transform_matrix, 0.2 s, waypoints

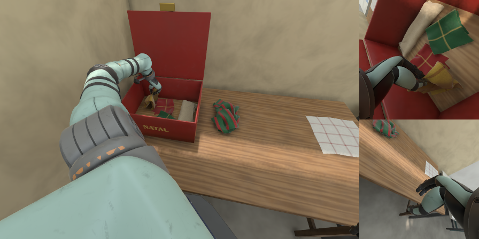R 402 -193 985, 0 0 -100, 91 42 0, 40, tips 12 13 104, 18 65 105, 3 65 105. L 310 716 917, -19 39 -90, -69 60 40, 0, tips 13 -30 104, 18 -41 105, 7 -42 105. Base. Head 54 49. Camera 55 65 1475, 36 54 -77, 81 -58 -3
right matrix: -0.424 0.906 0.003 0.402 0.906 0.424 -0.001 -0.193 -0.002 0.002 -1.000 0.985; gripper: 0.040; thumb: 0.012 0.013 0.104; index: 0.018 0.065 0.105; middle: 0.003 0.065 0.105
left matrix: -0.699 -0.691 -0.185 0.310 -0.697 0.600 0.394 0.716 -0.161 0.404 -0.900 0.917; gripper: 0.000; thumb: 0.013 -0.030 0.104; index: 0.018 -0.041 0.105; middle: 0.007 -0.042 0.105
base: 0.000 0.000 0.000
head: 0.950 0.851

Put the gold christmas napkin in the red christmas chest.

right matrix: -0.424 0.906 0.003 0.402 0.906 0.424 0.001 -0.192 -0.001 0.004 -1.000 0.985; gripper: 0.039; thumb: 0.012 0.013 0.105
left matrix: -0.697 -0.696 -0.173 0.320 -0.698 0.604 0.384 0.706 -0.162 0.388 -0.907 0.910; thumb: 0.016 -0.055 0.091; index: 0.016 -0.025 0.096; middle: 0.004 -0.033 0.100
head: 0.949 0.851
